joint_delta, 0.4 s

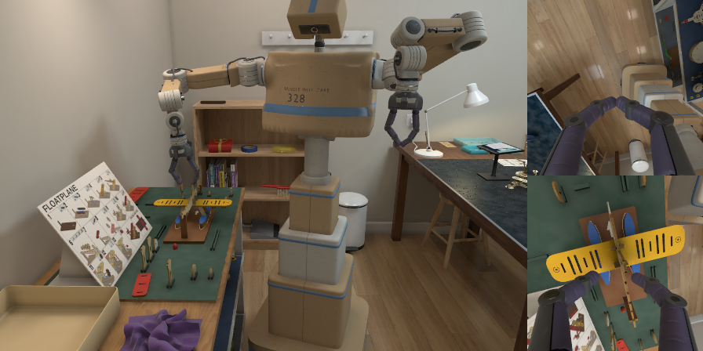R joints 75 71 -90 103 -75 -2 28, 307 -433 176, -3 10 -99, -5 99 11, 43, tips 0 -30 146, 0 30 147. L joints 131 45 -115 115 -84 27 -116, 347 321 392, 0 0 -100, 0 -100 0, 0, tips 0 9 145, 0 -5 146. Torso joints 607. Base. Camera 1557 320 667, -90 -32 -31, -33 94 -1

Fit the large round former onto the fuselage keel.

R460608511453524585618499t500499500i500501499 L499499500498500500499501t500498499i500504498 B500500500
